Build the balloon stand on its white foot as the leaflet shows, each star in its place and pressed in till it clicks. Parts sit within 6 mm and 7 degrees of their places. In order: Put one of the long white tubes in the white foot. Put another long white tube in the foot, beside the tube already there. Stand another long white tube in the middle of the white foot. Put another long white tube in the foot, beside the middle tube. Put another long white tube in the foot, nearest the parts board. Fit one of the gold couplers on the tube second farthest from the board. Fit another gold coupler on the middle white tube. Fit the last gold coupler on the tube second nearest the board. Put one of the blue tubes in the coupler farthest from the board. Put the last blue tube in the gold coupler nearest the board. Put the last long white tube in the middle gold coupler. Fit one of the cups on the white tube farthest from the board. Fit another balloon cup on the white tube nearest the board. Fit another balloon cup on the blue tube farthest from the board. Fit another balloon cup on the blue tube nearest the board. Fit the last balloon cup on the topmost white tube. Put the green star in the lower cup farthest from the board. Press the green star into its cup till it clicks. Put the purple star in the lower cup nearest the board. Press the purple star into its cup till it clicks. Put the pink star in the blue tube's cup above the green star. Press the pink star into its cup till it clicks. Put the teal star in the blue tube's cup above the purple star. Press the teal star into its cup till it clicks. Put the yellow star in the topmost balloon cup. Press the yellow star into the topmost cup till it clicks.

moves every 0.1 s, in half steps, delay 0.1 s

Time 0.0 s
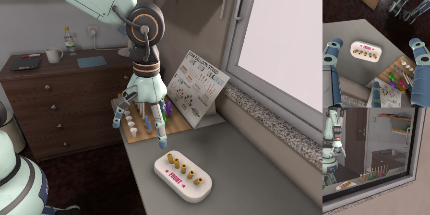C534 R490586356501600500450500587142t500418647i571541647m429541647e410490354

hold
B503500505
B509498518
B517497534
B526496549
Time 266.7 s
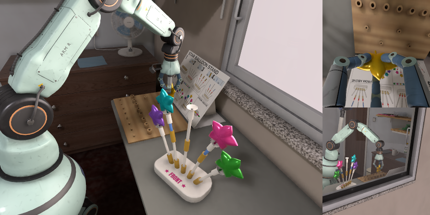C534 R511616459501600502505498600030t500479645i517511644m475514647e455514406

R519446408498492502500
R517446407498492500500
R517444407498490500500
R515442407498490500500
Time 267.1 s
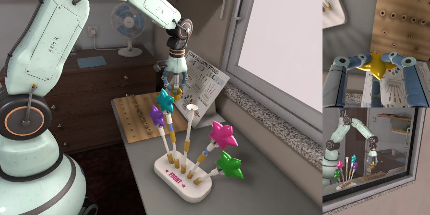C534 R515604438501600502498498600030t500479645i517511645m476514647e452504394

R513442409498490500500
R513440409498490500500
R511440411498492502500
R511438409498492502500
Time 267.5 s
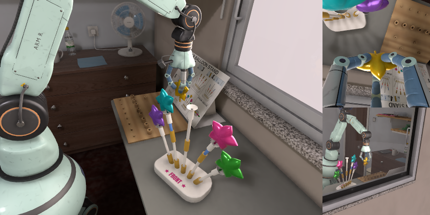C534 R518589416501600502490498599030t500479645i517511645m476514647e444496381

R511438411498492500500
R509438410498492500500
R507438410500492500500
R507438410500492500500
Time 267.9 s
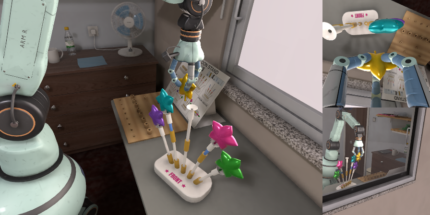C534 R520576396501600502484498599030t500479645i517511645m476514647e438492374

R506442412498494500500
R504446416498494500500
R502460428
R500474441498498502500
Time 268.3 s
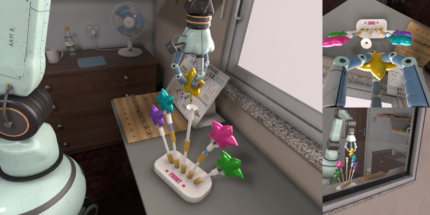C534 R521565380501600502480498598030t500479645i517511645m476514647e435490371

R501498464498498502500
R503516480
R501514492
hold
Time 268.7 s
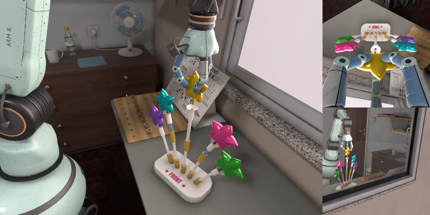C534 R521565372501600501479499598030t500479645i517511645m476514647e435490370

hold
R500504500504498501500
R502508498508496501500
R503508496508496503500
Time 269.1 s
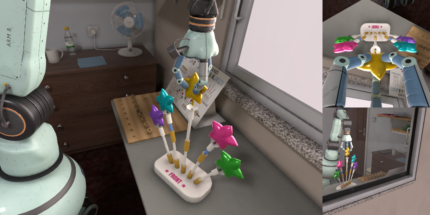C534 R521566372500600503478497597030t500479645i517511645m476514647e435490369

R503506496508496503500
R503508496508496503500
R500510498508498503500
R500510498
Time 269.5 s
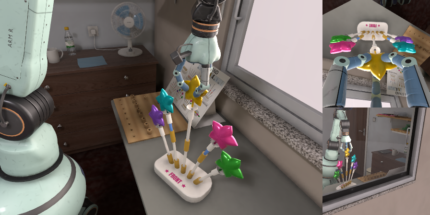C534 R522568372498600509475491596030t500479645i517511645m476514647e437491369

R500510500t499505498m516488492
R500510500
R500508500
R500508500
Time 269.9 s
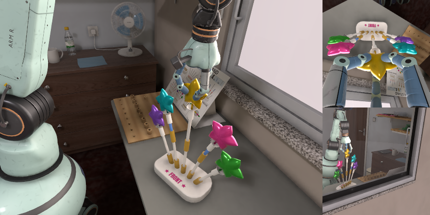C534 R521570372497599510475490596030t500479645i517511645m476514647e438491368

R500510500
hold
hold
hold
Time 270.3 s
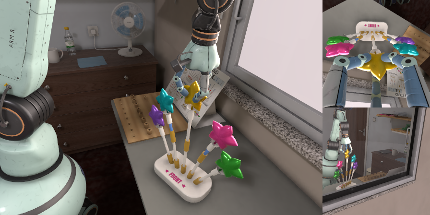C534 R522572372497599510475490596030t500479645i517511645m476514647e438491368

R500504500
R500506500t499504499i497502500m512491495
Rt500501500i499501500m504497499
Rt500499500i501501500m499500500
Rt500497500i503502500m497501500
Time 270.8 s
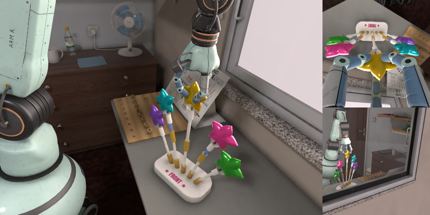C534 R522572372497599510475490596031t500479645i517510645m475514647e438491369

Rt500495500i505503501m496502500
R500502500t500482500i517510501m488507499
Rt500484501i516509501m490506499
Ri511506501m495504500
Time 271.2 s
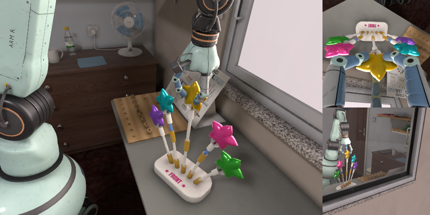C534 R522572372497599510475490596053t500467646i527516646m467518647e438491369

Rt500496501i505502501
hold
hold
hold
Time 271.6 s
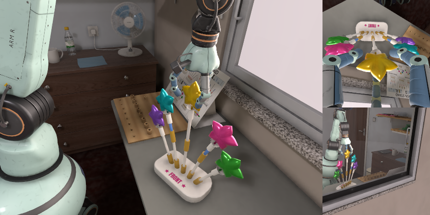C534 R522572372497599510475490596066t500460647i535520647m464521647e438491369

R500508502494500501500t500488500i510506500m490505500
R497516504488502502500t500487500i512507500m489506500
R497518508484504502500t500489500
R499516508484504502500
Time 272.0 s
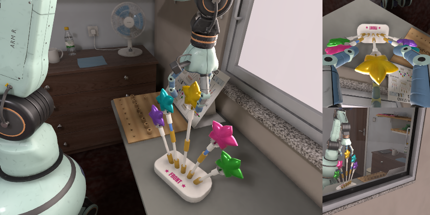C534 R521575372496600504476495597086t500449647i544525647m456525647e439491369

R499526504488502502500
R500538502492502501500
R498540502
R500530500
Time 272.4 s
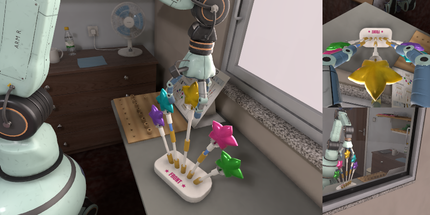C534 R521582373495600496478503598092t500446647i547527647m454527647e441492371

R500520500
R500512500
R500508500
R500508500
